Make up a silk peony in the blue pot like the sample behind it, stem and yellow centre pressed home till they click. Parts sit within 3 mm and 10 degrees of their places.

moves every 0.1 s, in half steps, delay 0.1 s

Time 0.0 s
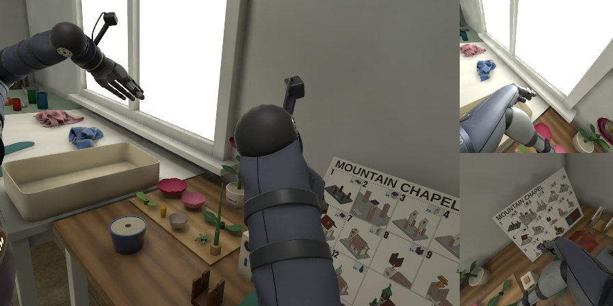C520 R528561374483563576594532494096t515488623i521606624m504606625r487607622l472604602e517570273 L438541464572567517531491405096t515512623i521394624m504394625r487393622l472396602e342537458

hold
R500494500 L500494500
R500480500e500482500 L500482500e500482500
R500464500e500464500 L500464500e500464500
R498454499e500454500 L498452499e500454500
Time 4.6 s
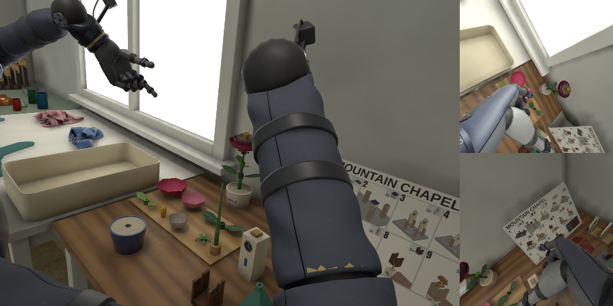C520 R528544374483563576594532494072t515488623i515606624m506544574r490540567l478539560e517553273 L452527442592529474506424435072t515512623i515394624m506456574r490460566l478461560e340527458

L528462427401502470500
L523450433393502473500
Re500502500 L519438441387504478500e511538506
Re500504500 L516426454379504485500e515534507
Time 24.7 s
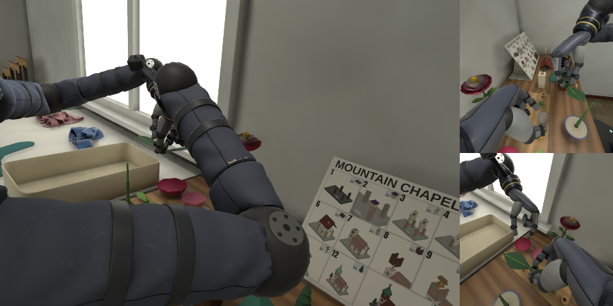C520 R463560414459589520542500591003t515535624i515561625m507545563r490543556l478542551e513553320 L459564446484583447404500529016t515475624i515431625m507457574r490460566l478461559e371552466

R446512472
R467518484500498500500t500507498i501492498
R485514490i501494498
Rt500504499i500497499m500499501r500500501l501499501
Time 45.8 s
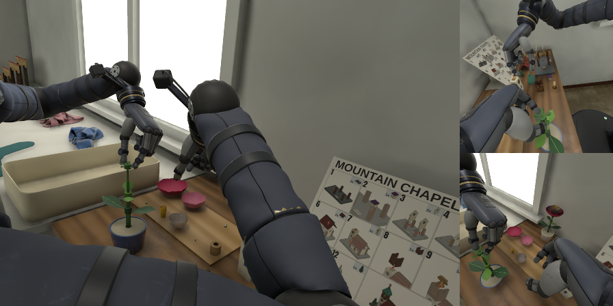C520 R481564393458589518540500592018t515523624i515570626m506544574r490540566l479539559e519553291 L449570410482591463410500543011t516473625i516440625m506456568r490458560l479460554e367556465

L500526500e486498499
L500522500
L500518500
hold
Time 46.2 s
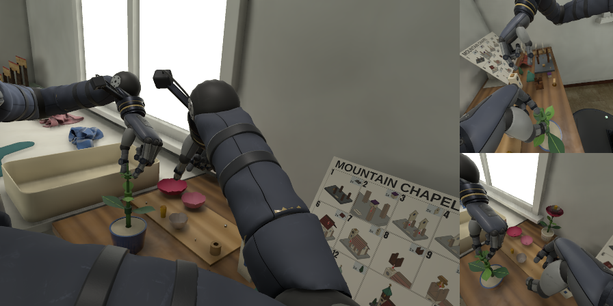C520 R481564393458589518540500592018t515523624i515570626m506544574r490540566l479539559e519552291 L449576410482591463410500543011t516473625i516440625m506456568r490458560l479460554e365556464

hold
hold
L498500499500498500500t500497499i500503499
Lt500499500i500501500
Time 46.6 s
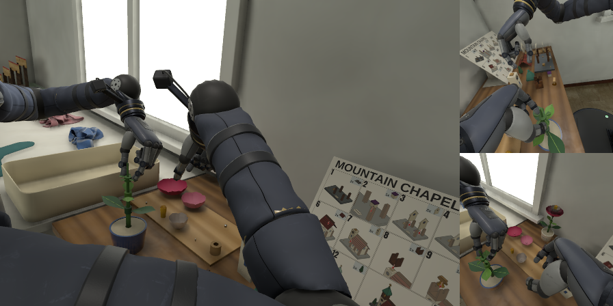C520 R481564393458589518540500592018t515523624i515570626m506544574r490540566l479539559e519553291 L449577410482591463410500543011t516473625i516440625m506456568r490458560l479460554e364556464

Lt500501500i500499500
L502496501500502500500t500503500i500497500
L505482507t500504500i499496500
L509468517t500507500i499490500m500500502r500501502l500500501
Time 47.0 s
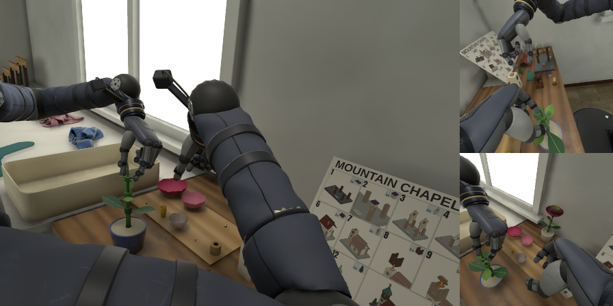C520 R481564393458589518540500591018t515523624i515570626m506544574r490540566l479539559e519553291 L449577410482591463410500543013t516475625i516438626m506456568r490458560l479460554e364556464

L511470537500494500500t500513500i500482500r500502503l500501502
L513484557500488500500t499519500i500477500m500500502r500501504l500501504
L513512577497484500500t499523499i500476499m500500502r500501503
L511538588497480500500t499523498i500476498m500501504r500500502
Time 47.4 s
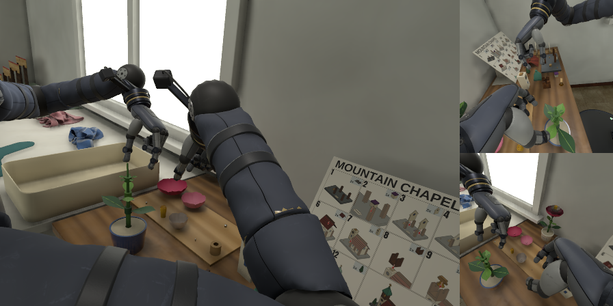C520 R481564393458589518540500591018t515523624i515570626m506544574r490540566l479539559e519553291 L451572418484591462408500539037t516489625i515419626m506456570r490460563l479461557e365555465

L512550591497476500500t500515498r500500502l500500502
L513550592497476500500
L513548592500476500500
L512548591500476500500
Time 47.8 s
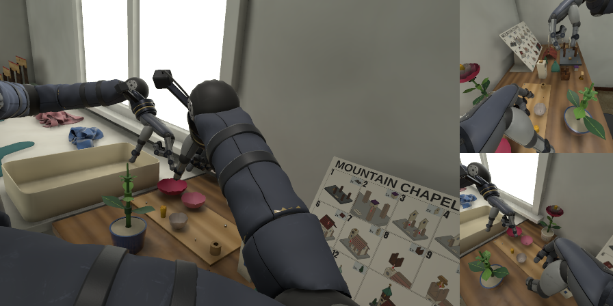C520 R481564393458589518540500591018t515523624i515570626m506544574r490540566l479539559e519553291 L455582441491589456402501521071t515512623i515395624m506457574r490460566l478461560e358554463

L512550591497476500500
L512550591497476500500
L512548591500476500500
L512548591500476500500
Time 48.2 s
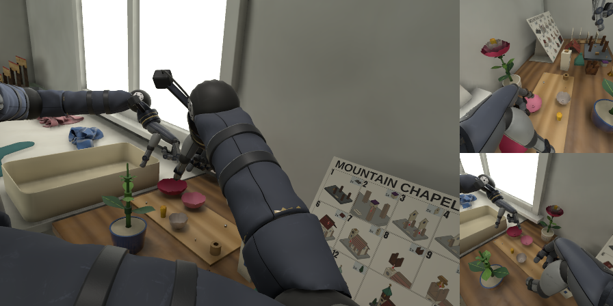C520 R481564393458589518540500591018t515523624i515570626m506544574r490540566l479539559e519553291 L457592459498589454400501505071t515512623i515395624m506457574r490460566l478461560e358556463

L512546587499478502500
L512544581499480502500
L510534564500484500500e520508501
L507522542501488498500e514504501
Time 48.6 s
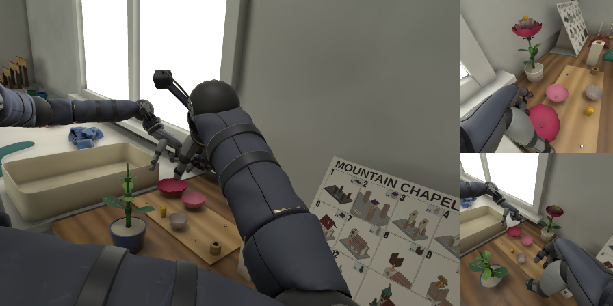C520 R481564393458589518540500591018t515523624i515570626m506544574r490540566l479539559e519553291 L460604480506588452401499486071t515512623i515395624m506457574r490460566l478461560e363562463

L504508521
L500502503500498500500
hold
hold
